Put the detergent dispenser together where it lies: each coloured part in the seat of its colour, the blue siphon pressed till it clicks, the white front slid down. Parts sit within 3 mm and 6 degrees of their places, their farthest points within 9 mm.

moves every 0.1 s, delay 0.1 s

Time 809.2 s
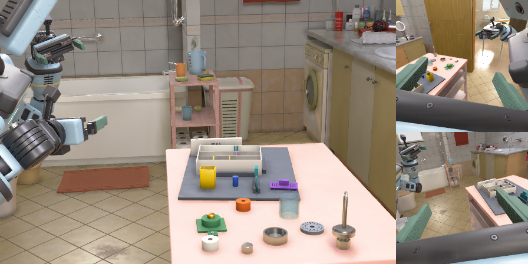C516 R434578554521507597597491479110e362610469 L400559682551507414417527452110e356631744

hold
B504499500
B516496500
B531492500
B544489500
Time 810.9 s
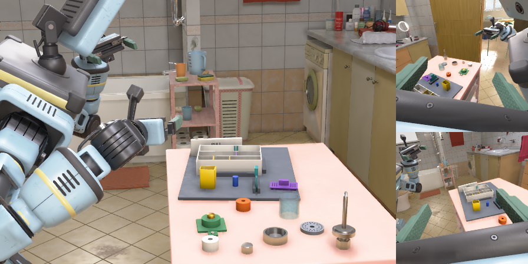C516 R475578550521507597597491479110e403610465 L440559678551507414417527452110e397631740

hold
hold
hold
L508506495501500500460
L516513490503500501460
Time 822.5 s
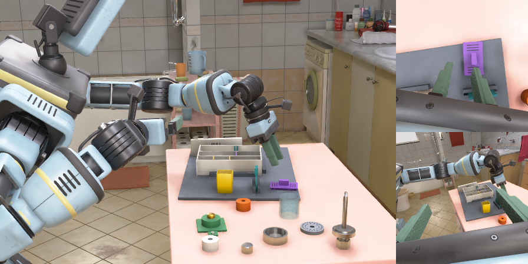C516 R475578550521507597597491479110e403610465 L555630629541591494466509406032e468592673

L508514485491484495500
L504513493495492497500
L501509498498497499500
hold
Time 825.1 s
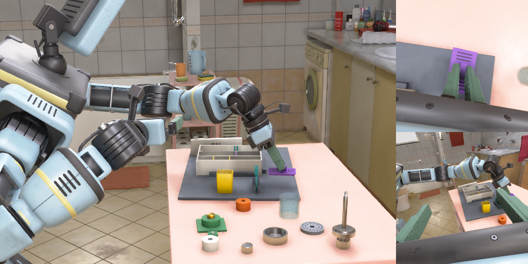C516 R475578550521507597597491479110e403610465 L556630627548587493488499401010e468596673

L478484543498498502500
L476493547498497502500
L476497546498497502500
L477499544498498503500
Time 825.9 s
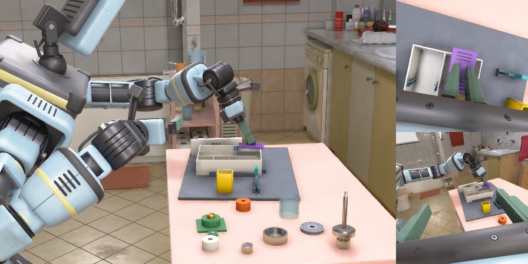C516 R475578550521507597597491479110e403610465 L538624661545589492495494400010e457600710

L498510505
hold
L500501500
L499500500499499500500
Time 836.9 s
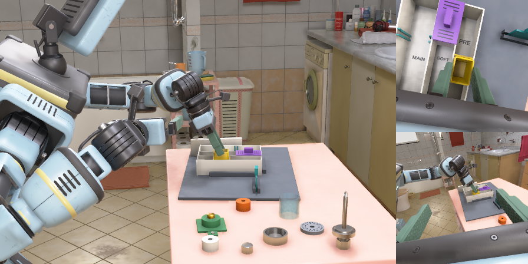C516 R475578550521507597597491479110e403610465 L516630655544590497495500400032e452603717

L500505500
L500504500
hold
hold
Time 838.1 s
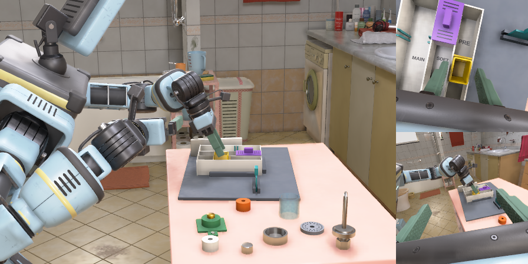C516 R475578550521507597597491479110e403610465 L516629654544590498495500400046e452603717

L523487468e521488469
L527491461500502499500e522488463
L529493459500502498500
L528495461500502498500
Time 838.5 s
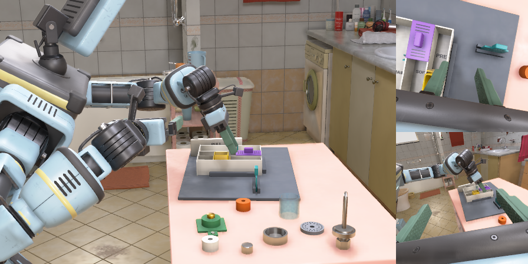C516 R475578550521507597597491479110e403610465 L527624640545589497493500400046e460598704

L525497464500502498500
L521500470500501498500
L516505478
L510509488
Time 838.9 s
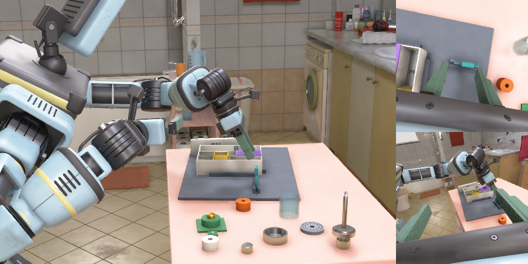C516 R475578550521507597597491479110e403610465 L537623625547588496491501400046e466595688

L505509494499501499500
hold
hold
hold
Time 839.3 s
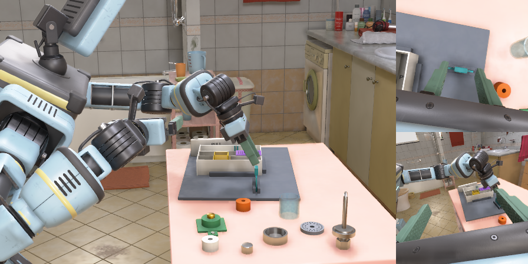C516 R475578550521507597597491479110e403610465 L539626623548588495490500400046e467596684

L500506500500497500500
L501512500500495499500
L501514500500496499500
L501512500
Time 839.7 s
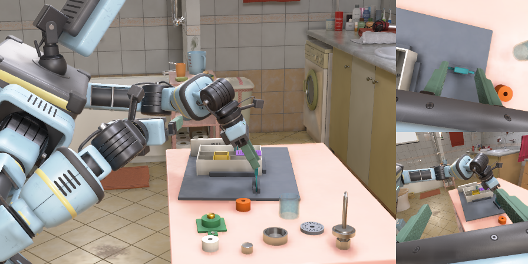C516 R475578550521507597597491479110e403610465 L539629623548587498495500400046e467598684

L500509500
L500505500
L500502500
hold
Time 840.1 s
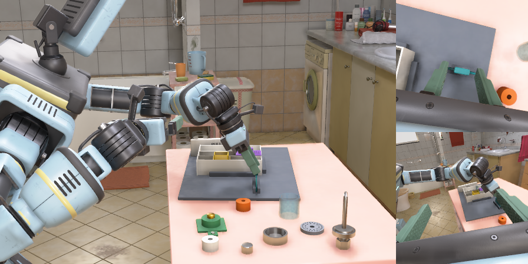C516 R475578550521507597597491479110e403610465 L539632623549587498495500400046e466600684

hold
hold
L500500500500500500468
hold
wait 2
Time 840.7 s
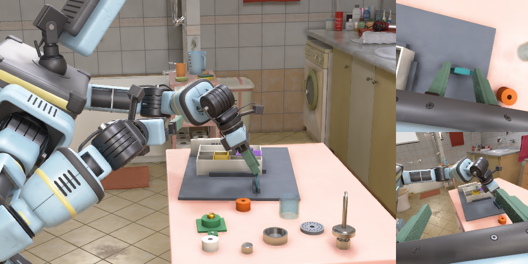C516 R475578550521507597597491479110e403610465 L539632623549587498495500400030e466600684

hold
hold
L500495500
L500485500
L500473503
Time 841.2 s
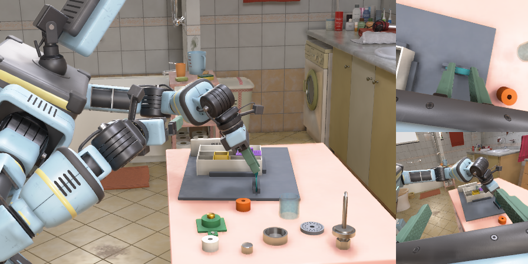C516 R475578550521507597597491479110e403610465 L539632623549587498495500400024e466599684

L498464510
L496463522
L494471537
L491481547
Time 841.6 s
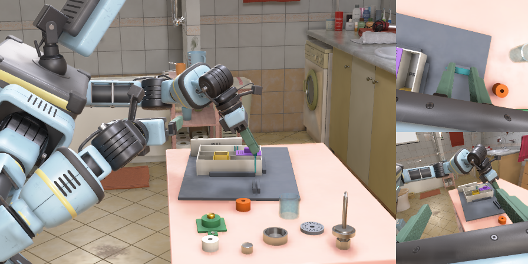C516 R475578550521507597597491479110e403610465 L538618628549587498495500400024e467592687

L490488551
L490494552
L490498553
L490500552
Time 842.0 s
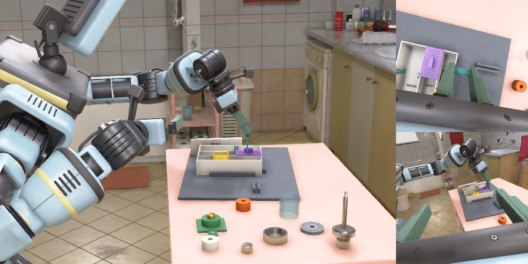C516 R475578550521507597597491479110e403611465 L534612649549587498495500400024e461592705

L491502550
L492505543
L493510534
L495515523
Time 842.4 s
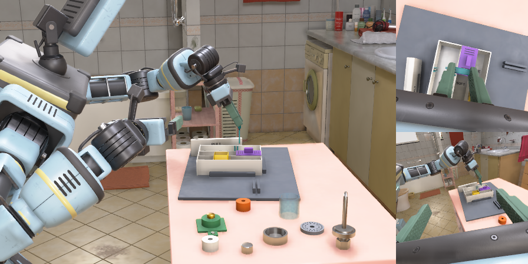C516 R475578550521507597597491479110e403611465 L530612670549587498495500400024e451594720

L498516512
L500512504
L500505501
hold
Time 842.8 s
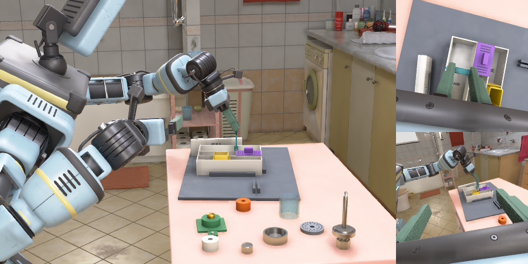C516 R475578550521507597597491479110e403610465 L528618677549587498495500400024e447597725

hold
hold
L500501500
L499502499
L499504499
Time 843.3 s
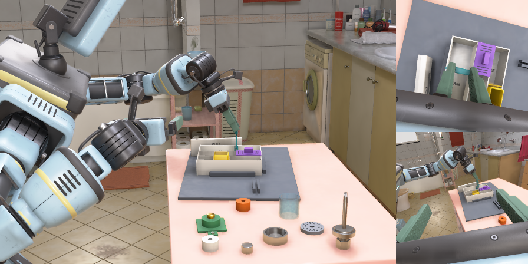C516 R475578550521507597597491479110e403610465 L528619677549587498495500400024e447597725

L500505500
L500506500
L500506500
L500505500
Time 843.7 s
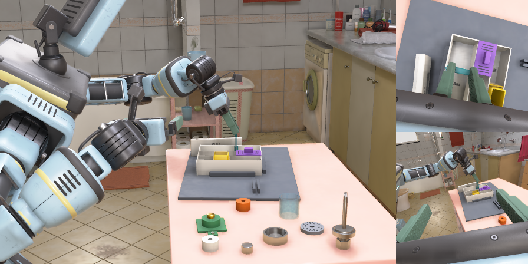C516 R475578550521507597597491479110e403610465 L528621677548587498495500400024e447598725

L500505500
L500506500
L500506500
L500505500
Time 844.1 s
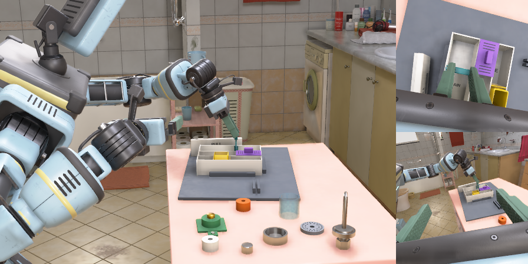C516 R475578550521507597597491479110e403610465 L528624677548587498495500400024e446600725

L500505500
L500506500
L500506500
L500505500
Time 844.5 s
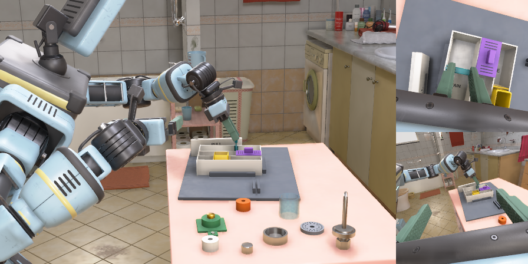C516 R475578550521507597597491479110e403610465 L528626677549587498495500400024e446601725

L500505500499500500500
L499506500
L499506500
L500505500
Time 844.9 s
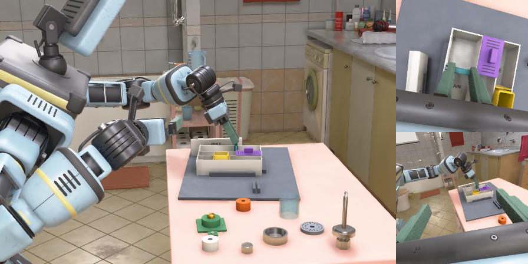C516 R475578550521507597597491479110e403610465 L528628677549587497495499400024e445602726

L500505500
L500506500
L500506500
L500504500
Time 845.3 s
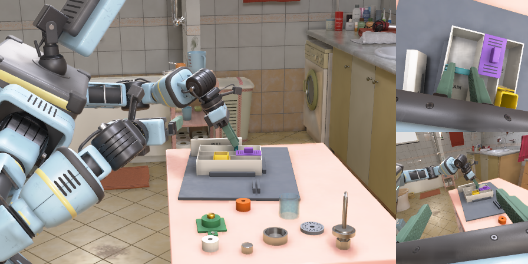C516 R475578550521507597597491479110e403610465 L528631677549587497495499400024e445603726

L500502500
hold
hold
L500502500500500501517
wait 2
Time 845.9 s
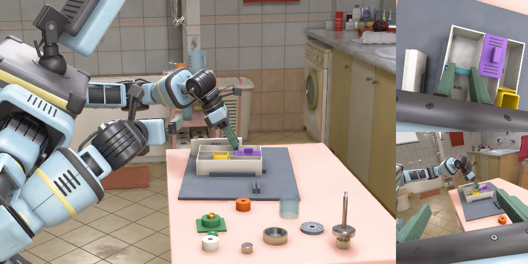C516 R475578550521507597597491479110e403610465 L528631677549587497495500400024e445604726

hold
L500495500
L500487500
L499483504500499503500
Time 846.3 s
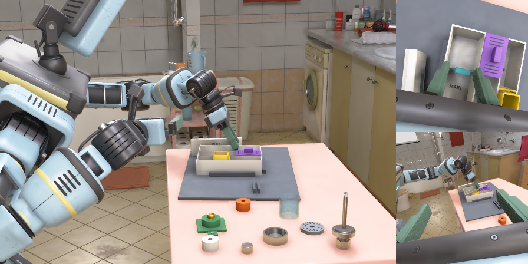C516 R475578550521507597597491479110e403610465 L528631677548588497495500400041e445604726

L496483512500498509500
L494488519499497514500
L493493522499497516500
L491498523500497516500
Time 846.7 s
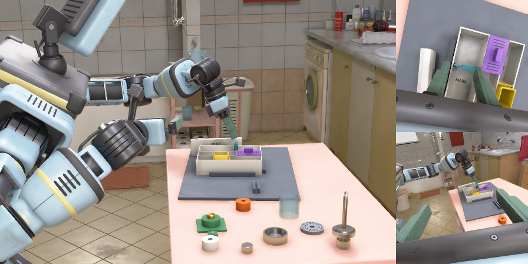C516 R475578550521507597597491479110e403610465 L526625681538593498498498400041e447599725

L491500524501496516500
L492502524501496516500
L492505523500497516500e505490495
L493508518500497513500e503490497
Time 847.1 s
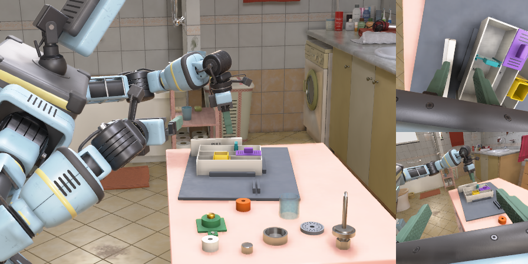C516 R475578550521507597597491479110e403610465 L522624692514599499504498400041e449595723

L496510511501498508500e502493498
L498509505501499504500e501497499
hold
hold
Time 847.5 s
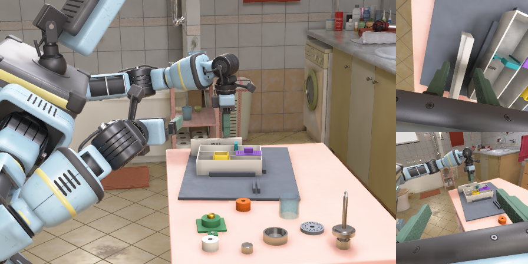C516 R475578550521507597597491479110e403610465 L520628697500600499507499400041e450592722

hold
L500505500
L499510500
L499512500501500500500
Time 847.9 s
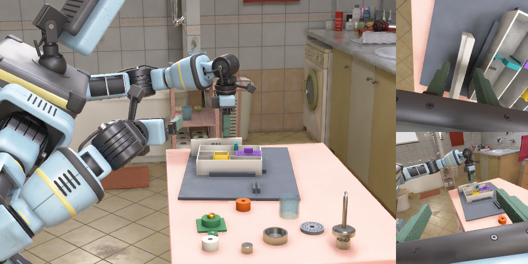C516 R475578550521507597597491479110e403610465 L520629697500600499507499400041e450592722

L500510500
L500507500
L500505500
hold
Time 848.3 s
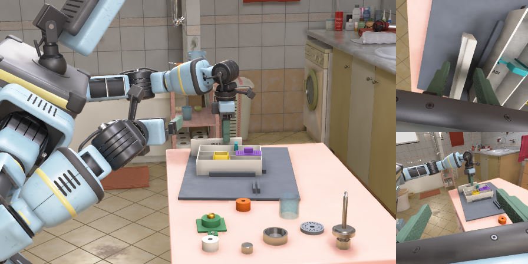C516 R475578550521507597597491479110e403610465 L520633697500600500507500400041e449594722

hold
hold
L500500500500500500469
hold
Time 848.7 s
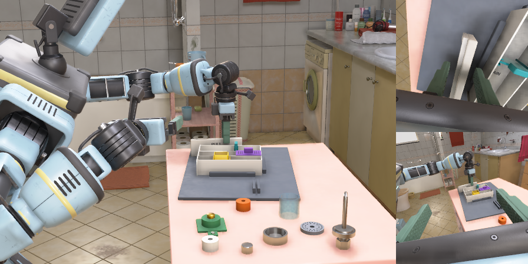C516 R475578550521507597597491479110e403610465 L520634697500600500507500400041e449594722

hold
hold
hold
hold
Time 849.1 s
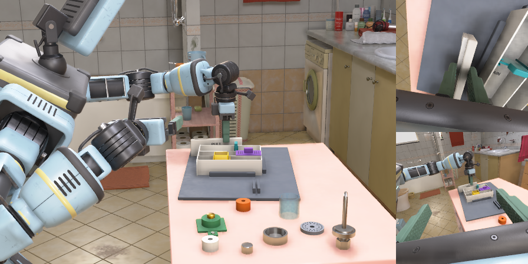C516 R475578550521507597597491479110e403610465 L520634697500600500507500400020e449594722

L500494500
L500485500
L500473499500503499500
L498463498500510499500e502477500
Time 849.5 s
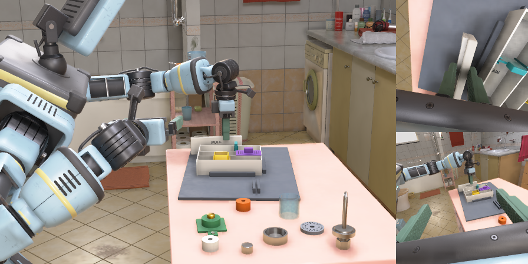C516 R475578550521507597597491479110e403610465 L520631697500600500507500400020e450593722

L495461493500519499500e499469502
L490468487499527499500e496472504
L486477481500533499500e494478505
L483486476500535499500e494485505
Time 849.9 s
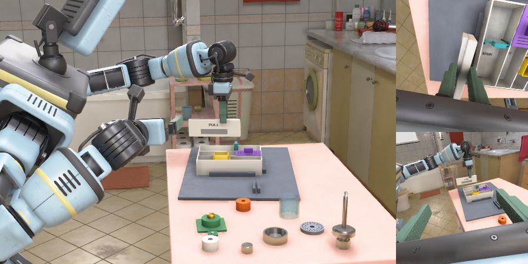C516 R475578550521507597597491479110e403610465 L518616694502600500481500402020e449582723

L480493474500534499500e496493504
L480496473500534498500e496497504
L480501472500534498500
L480503472501534498500
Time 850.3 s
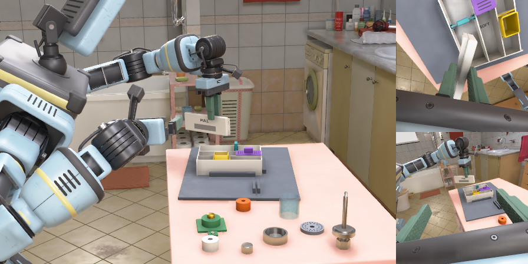C516 R475578550521507597597491479110e403610465 L510612683505600499434502425020e447578725

L480504472501534498500
L480503472501534498500
L480505473501533498500
L481508475501532498500
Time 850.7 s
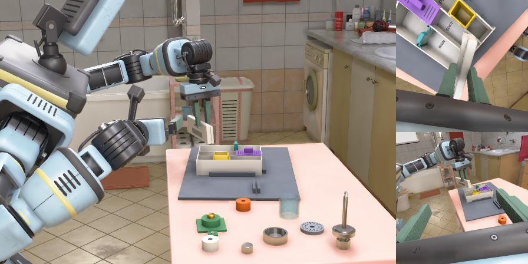C516 R475578550521507597597491479110e403610465 L501614671508600498406507467020e447580725

L485510480501525499500
L492512488501514500500
L497511495500506500500
hold
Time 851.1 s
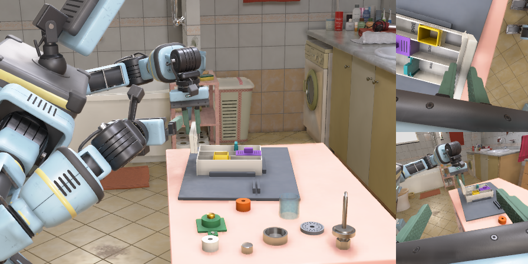C516 R475578550521507597597491479110e403610465 L495618662509600497400509503020e448582724

hold
hold
L500500500501500500500
L500502499
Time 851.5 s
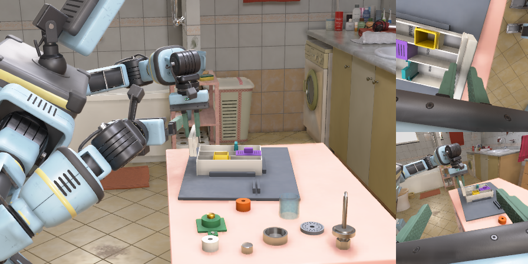C516 R475578550521507597597491479110e403610465 L495619662509600496401509505020e448583725

L500504498501500500500
L500505499
L501505500
L502504500500502500500
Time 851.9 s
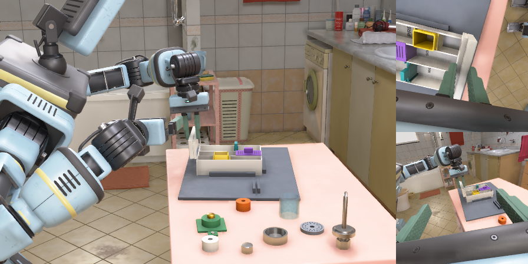C516 R475578550521507597597491479110e403610465 L495621661509600498401509505020e448584724

L503502500500504500500
L503502498
L502502497501500499500
L504502496501498499500
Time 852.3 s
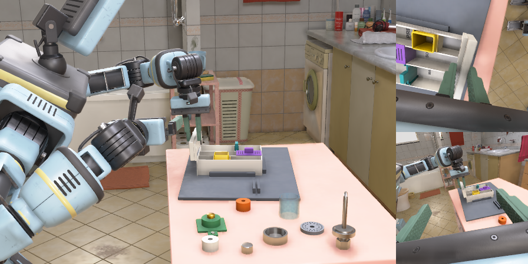C516 R475578550521507597597491479110e403610465 L496622661508600498401508508020e449584724

L505502497501496500500
L505503499501497501500
L504503500500499502500
L503504501499500502500
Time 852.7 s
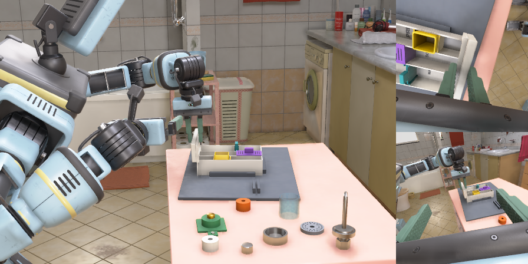C516 R475578550521507597597491479110e403610465 L497623660506600500400506504020e450584722

L501504501500500502500
L500505501500500502500
L500506501500500502500
L499507501500500502500
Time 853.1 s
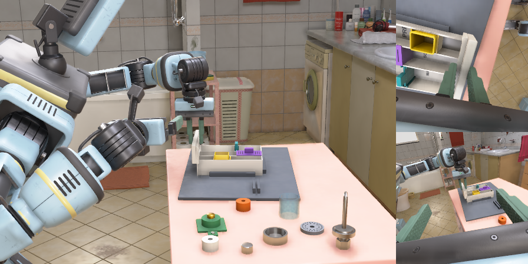C516 R475578550521507597597491479110e403610465 L497625661502600500400502504020e451585721

L499507501501500501500
L499507501
L499507500
L499507501501500501500
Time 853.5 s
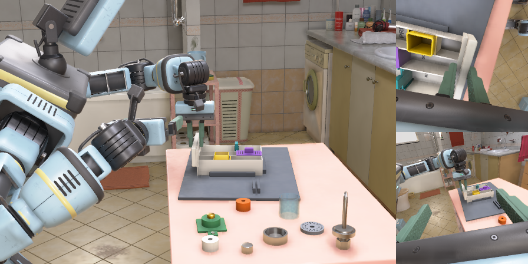C516 R475578550521507597597491479110e403610465 L497627661502600500400502505020e451586721

L499507501
L499507501
L499507501
L499507501
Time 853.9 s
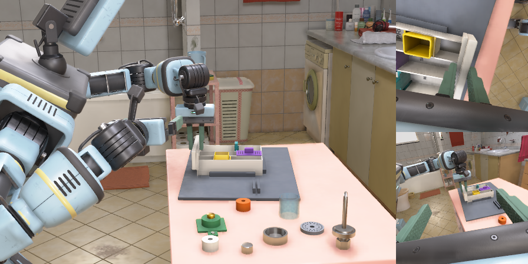C516 R475578550521507597597491479110e403610465 L497629661502600501400502505020e451587721

L499507501
L499506501
L499506501e500499500
L499507501
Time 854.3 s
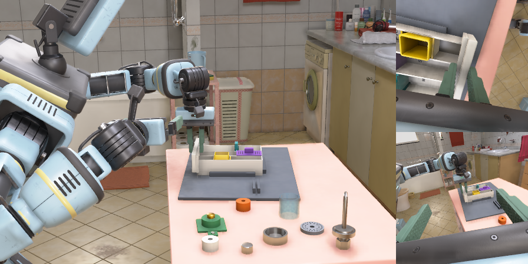C516 R475578550521507597597491479110e403610465 L497631661502600501400502505020e451588721

L499507501
L499507501
L499507501
L499507501
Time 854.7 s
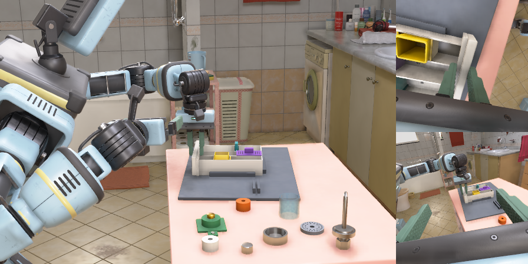C516 R475578550521507597597491479110e403610465 L497634661502600501400502505020e451588721

L499508501
L499510501
L499512501
L500500501500500501500
hold
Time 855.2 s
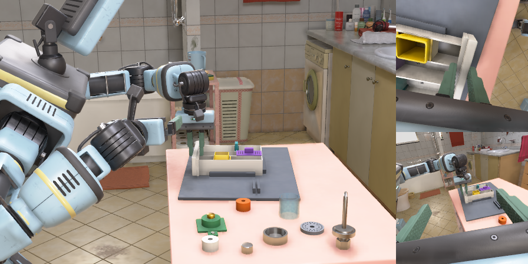C516 R475578550521507597597490479110e403610465 L497634661502600501400502505020e451589721

hold
hold
hold
hold
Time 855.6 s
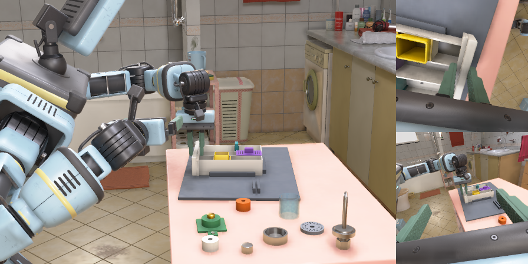C516 R475578550521507597597491479110e403610465 L497634661502600500400502505020e451589721

hold
L499501500501500500524
hold
hold
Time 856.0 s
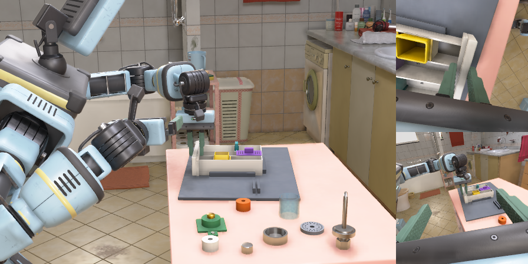C516 R475578550521507597597491479110e403610465 L497634661502600501400502505022e451589721

hold
L500497500
L500490500500500499500
L500482500499500496500
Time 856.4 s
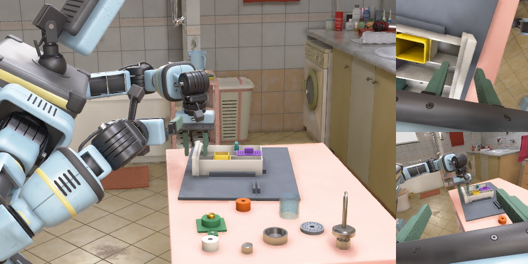C516 R475578550521507597597491479110e403610465 L497633661502600501400501505044e451588721

L501478500499500490500
L502476500499500485500
L503476500498500483500
L505477500498500483500
